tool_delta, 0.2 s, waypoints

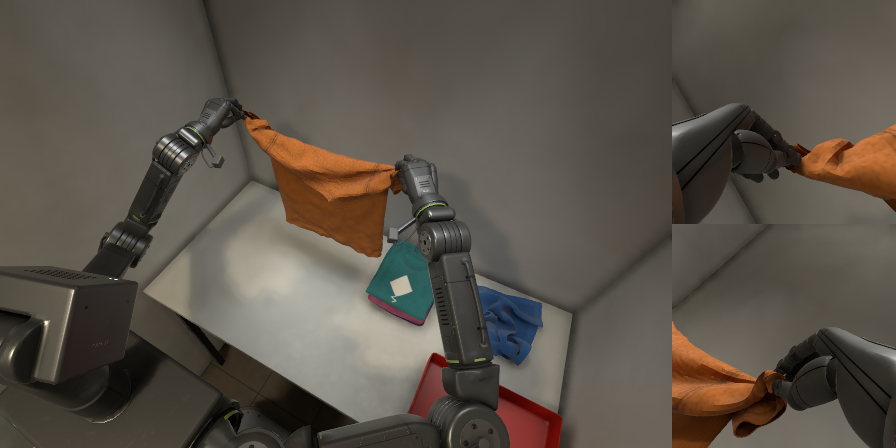R 132 521 551, -14 59 80, -10 -81 58, 0, tips 13 38 102, 19 48 105, 3 50 107, -11 43 102, -23 45 92. L -241 522 763, 41 56 72, -28 83 -48, 0, tips 11 -43 103, 20 -36 103, 3 -46 107, -10 -38 102, -23 -40 92. Base. Camera 1069, -1 78 62, 100 1 0

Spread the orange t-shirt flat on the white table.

R492502523502498501500t502514493i499489496m500492495r500500500l500500500 L493495521498501501500t504482491i496506497m501510495r500499500l500500500 B500500500
